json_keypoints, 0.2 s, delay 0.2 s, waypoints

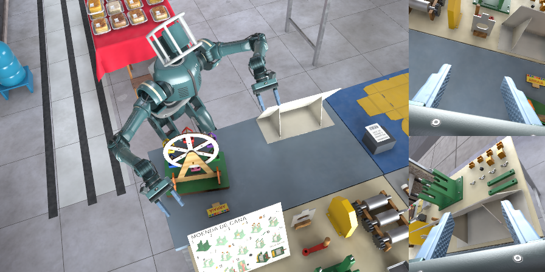R 594 -589 360, 87 -10 -49, -36 -80 -48, 64. L 608 51 424, 65 -34 -68, -46 -89 0, 68. Base. Camera 1177 -888 1631, -46 40 -79, 74 66 -9
{"right": {"points": [489.8, -578.0, 418.8, 609.0, -555.7, 380.3, 578.7, -623.2, 339.8]}, "left": {"points": [529.9, 92.3, 505.3, 587.9, 12.5, 424.1, 628.4, 90.4, 423.9]}, "base": [0.0, 0.0, 0.000]}

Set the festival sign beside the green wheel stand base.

{"right": {"points": [498.2, -551.6, 388.2, 613.6, -534.4, 337.5, 568.3, -585.0, 287.4]}, "left": {"points": [530.7, 92.2, 505.9, 588.1, 12.8, 423.9, 628.6, 90.7, 423.7]}, "base": [0.9, 0.2, 0.000]}
